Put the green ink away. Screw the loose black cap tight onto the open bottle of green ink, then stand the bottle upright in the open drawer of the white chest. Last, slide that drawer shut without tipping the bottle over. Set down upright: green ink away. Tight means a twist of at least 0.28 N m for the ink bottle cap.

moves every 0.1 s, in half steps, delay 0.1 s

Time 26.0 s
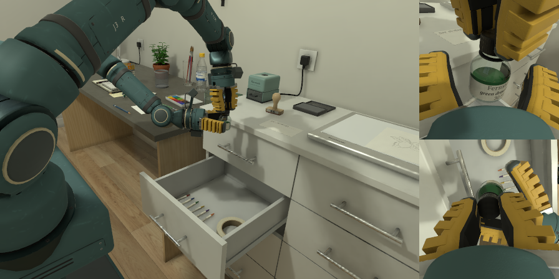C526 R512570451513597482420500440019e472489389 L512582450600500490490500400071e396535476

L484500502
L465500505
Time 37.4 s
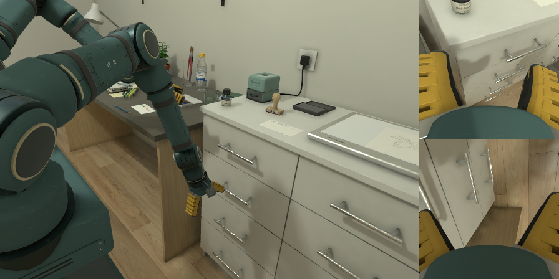C526 R501647430532594510429531436087e456523408 L474574487589542515517500401071e368496469

done
